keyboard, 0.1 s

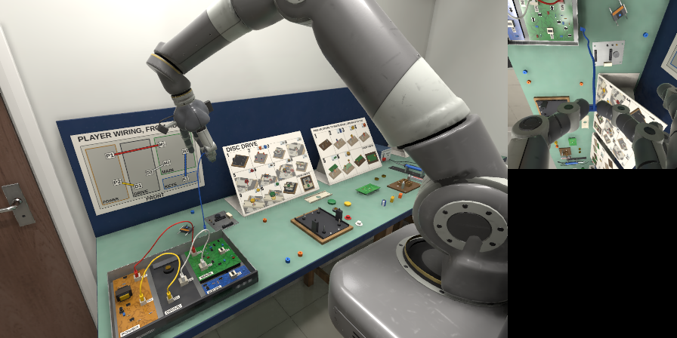R -154 240 751, 21 94 25, -52 -11 85, 7, tips 0 -16 175, 30 94 176, 0 15 178, -30 94 176. Base. Camera 1380, -2 37 93, 100 5 0

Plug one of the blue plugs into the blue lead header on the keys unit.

> a3 r3 w6 x7
